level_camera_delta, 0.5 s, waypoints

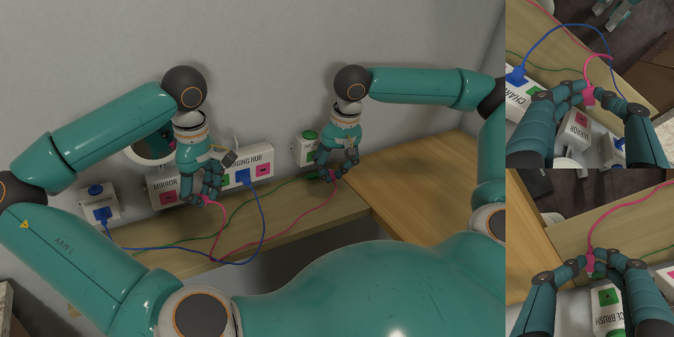R 182 553 683, -3 100 4, -99 -3 -12, 8, tips 0 -12 145, 12 13 146, -12 12 146. L -104 493 540, 3 100 1, -50 3 -86, 10, tips 0 13 144, 12 -12 145, -12 -15 146. Base. Camera 641, -1 62 79, 100 1 0

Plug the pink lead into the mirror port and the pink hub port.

R515480503501474502492t500516493i500485494m500486494 L601519567503566498490t500478489i500516493m500519492 B500500500
